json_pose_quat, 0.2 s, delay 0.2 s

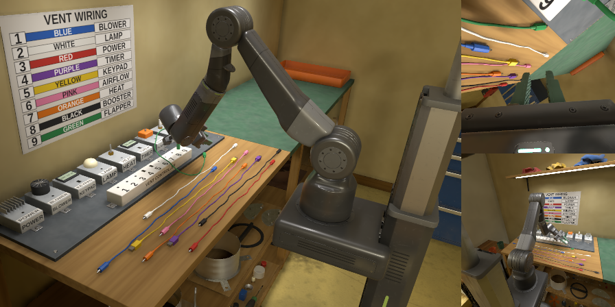R 547 -196 107, -13 -81 -57, 77 -45 46, 23. Base. Camera -54 988 695, 35 -83 -43, -90 -42 7
{"arm": {"position": [0.547, -0.196, 0.107], "rotation": [0.388, 0.815, 0.352, -0.249], "gripper": 0.023}, "base": [0.000, 0.000, 0.000]}

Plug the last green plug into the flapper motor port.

{"arm": {"position": [0.546, -0.199, 0.086], "rotation": [0.364, 0.741, 0.483, -0.293]}}
